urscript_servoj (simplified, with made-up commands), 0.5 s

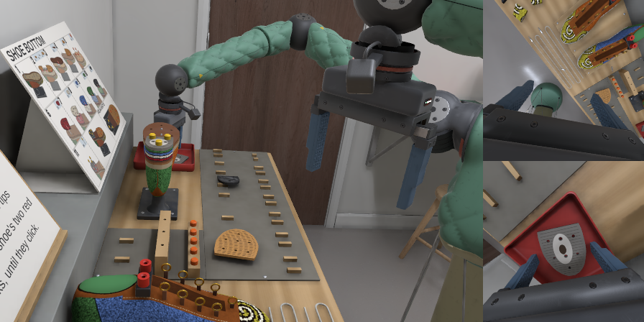R joints 40 112 -55 104 -77 75 -119, 461 -837 30, -1 -1 -100, 91 41 -1, 99. L joints 115 14 -91 82 -67 98 -111, 770 -116 318, 0 0 -100, 0 -100 0, 110. Torso joints 530. Camera 1215 81 524, -70 -59 -40, -67 73 10
right: servoj([0.7028, 1.9488, -0.9524, 1.8091, -1.3520, 1.3043, -2.0692])
right: rq_move(25)
left: servoj([2.0026, 0.2488, -1.5898, 1.4348, -1.1693, 1.7074, -1.9309])
left: rq_move(0)
set_torso([0.530])

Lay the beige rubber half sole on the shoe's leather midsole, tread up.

right: servoj([0.7099, 1.9753, -0.7532, 1.8106, -1.2760, 1.5007, -1.8742])
left: servoj([2.0017, 0.2485, -1.5903, 1.4345, -1.1699, 1.7068, -1.9311])
